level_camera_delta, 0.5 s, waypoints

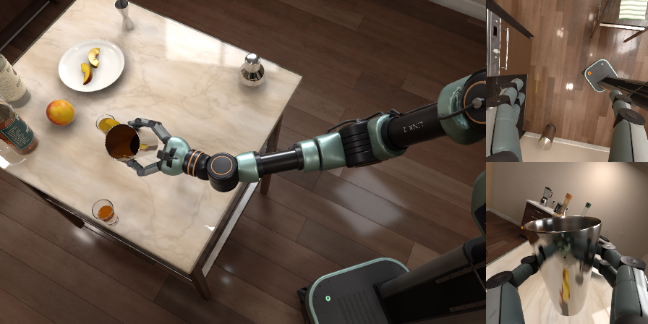R -249 862 458, -93 8 37, 28 -49 82, 66, tips 0 -44 145, 12 40 147, -12 39 147. L 345 522 -260, -25 97 1, 39 9 92, 126, tips 0 75 145, 12 -74 147, -12 -74 147. Camera 1039, 1 90 43, 100 -1 0

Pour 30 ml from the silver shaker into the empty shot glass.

R540502584465510517485t500534492i500470494m500472494 L501500500500500500500
